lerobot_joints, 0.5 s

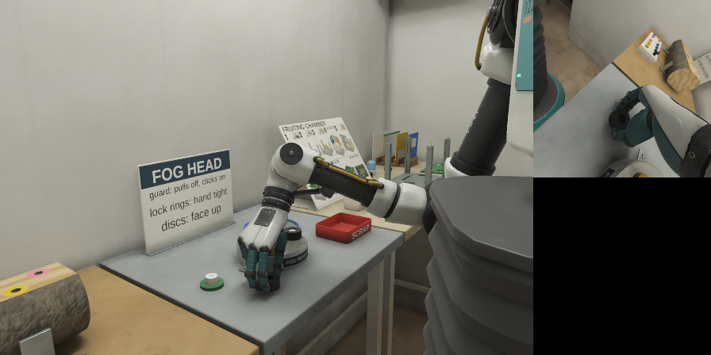R joints 9 15 105 50 -96 -59, 414 -207 878, 0 0 -100, 31 95 -1, 35, tips 15 21 124, 24 71 125, 6 71 125, -10 43 56, -22 42 51. Torso joints 434. Camera 228 472 1234, 26 -94 -21, -97 -26 -3
{"j1.pos": 9.0, "j2.pos": 15.3, "j3.pos": 104.5, "j4.pos": 50.2, "j5.pos": -96.0, "j6.pos": -59.2, "grip.pos": 36, "thumb_x.pos": 15.1, "thumb_y.pos": 21.0, "thumb_z.pos": 124.2, "index_x.pos": 23.6, "index_y.pos": 70.8, "index_z.pos": 125.2, "middle_x.pos": 5.9, "middle_y.pos": 71.0, "middle_z.pos": 125.2, "ring_x.pos": -10.0, "ring_y.pos": 43.1, "ring_z.pos": 55.6, "little_x.pos": -22.0, "little_y.pos": 42.0, "little_z.pos": 51.0, "t1.pos": 433.9}

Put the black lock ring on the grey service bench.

{"j1.pos": 8.8, "j2.pos": 15.2, "j3.pos": 103.9, "j4.pos": 50.1, "j5.pos": -95.3, "j6.pos": -59.9, "grip.pos": 42, "thumb_x.pos": 15.0, "thumb_y.pos": 17.3, "thumb_z.pos": 124.2, "index_x.pos": 23.5, "index_y.pos": 74.0, "index_z.pos": 125.2, "middle_x.pos": 5.9, "middle_y.pos": 74.0, "middle_z.pos": 125.5, "ring_x.pos": -10.4, "ring_y.pos": 42.7, "ring_z.pos": 55.7, "little_x.pos": -21.4, "little_y.pos": 41.2, "little_z.pos": 51.7, "t1.pos": 433.9}
